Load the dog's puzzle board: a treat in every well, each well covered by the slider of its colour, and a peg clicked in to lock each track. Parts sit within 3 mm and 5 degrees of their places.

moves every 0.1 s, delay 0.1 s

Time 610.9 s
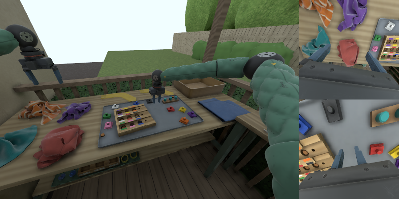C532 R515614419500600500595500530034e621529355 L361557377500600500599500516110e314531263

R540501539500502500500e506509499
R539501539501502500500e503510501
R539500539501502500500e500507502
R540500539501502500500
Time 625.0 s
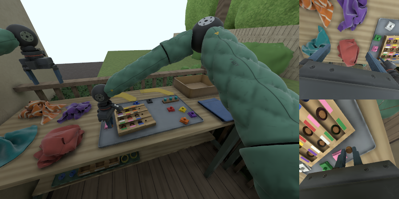C532 R444614354500600500491500400020e555500360 L362557377500600500599500516110e315531264

R524501509500518500500
R524501509500518500500
R525500509500518500500
R525500509500518500500
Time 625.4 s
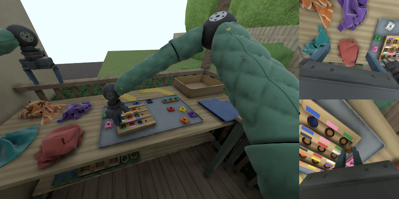C532 R453614358500600500467500406020e564497359 L362557377500600500599500516110e315531264

R524500509500518500500e515493495
R524500509500518500500
R524500509500518500500
R524501508500517499500
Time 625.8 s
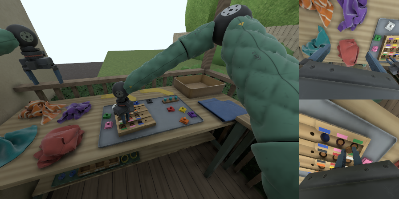C532 R464614363499600500439500421020e572493356 L362557377500600500599500516110e315531264

R524500508500518499500
R524500509500518500500
R524501509500518500500e522505499
R523503508500517500500e524513503
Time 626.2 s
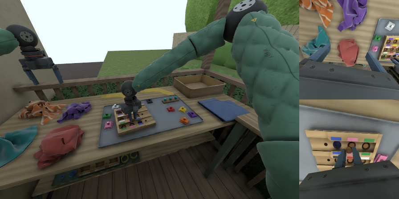C532 R474614367500600500420500440020e580491354 L362557377500600500599500516110e315531264

R520505507500514500500e520513503
R514507505501510500500e512512504
R509508502501506500500e508513505
R505505500500503500500e503509504
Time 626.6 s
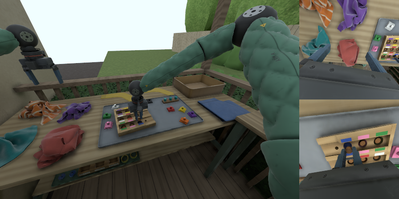C532 R482616370500600500409500459020e589496354 L362557377500600500599500516110e314531264

Re500504502
hold
hold
hold
R501507500
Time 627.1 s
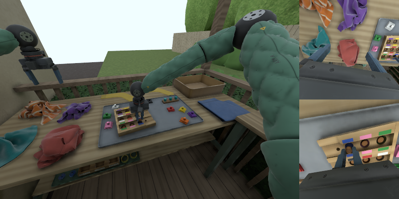C532 R483617371500600500408500461020e591497355 L362557377500600500599500516110e314531264

R500514500
R500516499
R501512499
R501507499
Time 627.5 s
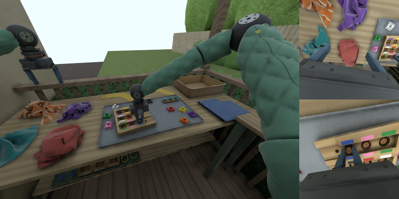C532 R483622371500600500408500461020e589500356 L362557377500600500599500516110e314531264

hold
hold
R501501499500500500506
hold
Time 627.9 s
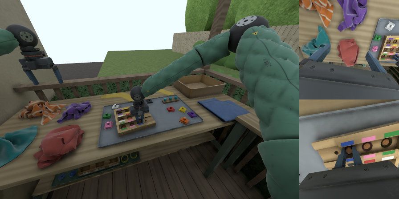C532 R483623371500600500408500461020e589501357 L362557377500600500599500516110e314531264

hold
hold
hold
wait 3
R502491500
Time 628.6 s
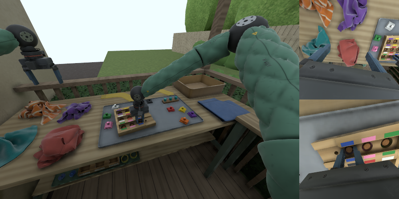C532 R483624371500600500408500461026e589501357 L362557377500600500599500516110e314531264

R505482501500498500500
R514481503500494500500
R525485505500490500500
R536492508500486500500e541515494
